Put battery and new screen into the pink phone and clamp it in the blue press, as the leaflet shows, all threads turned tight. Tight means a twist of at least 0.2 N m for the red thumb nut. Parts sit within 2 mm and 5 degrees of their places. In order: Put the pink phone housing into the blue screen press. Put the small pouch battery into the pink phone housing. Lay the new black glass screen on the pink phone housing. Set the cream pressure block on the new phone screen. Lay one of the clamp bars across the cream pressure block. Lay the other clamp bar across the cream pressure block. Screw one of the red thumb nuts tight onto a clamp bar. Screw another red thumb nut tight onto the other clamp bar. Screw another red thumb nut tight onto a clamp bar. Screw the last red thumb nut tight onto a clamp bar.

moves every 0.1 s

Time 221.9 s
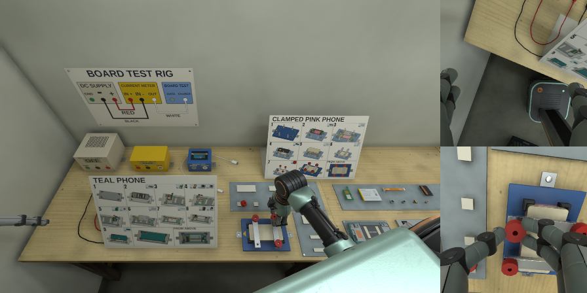C551 R558694326500600500516500401018t500482645i512517646m488517646e589630253 L375634290494598516594500534126t500575645i512426647m488426647e386605207 E480549

R501504499
R500504499
hold
hold
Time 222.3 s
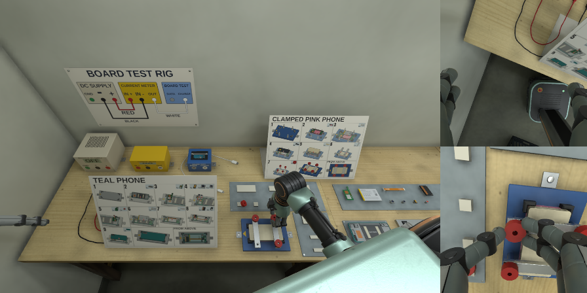C551 R557696326500600500516500401018t500482645i512517646m488516646e588630253 L374634290494598516594500534126t500575645i512426647m488426647e386605207 E480549

hold
R501500499500523500500
R501500499500546500500
R502500499500558500500
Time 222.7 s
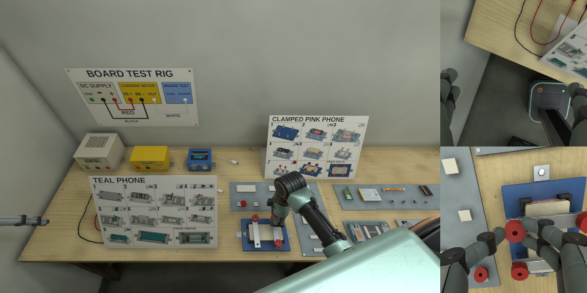C551 R558696326500600500485500401018t500482645i512517646m488516646e588630253 L374634290494598516594500534126t500575645i512426647m488426647e386605207 E480549

R502500499500559500500
R502500499500560500500
R501500499500560500500
R501499498500559500500
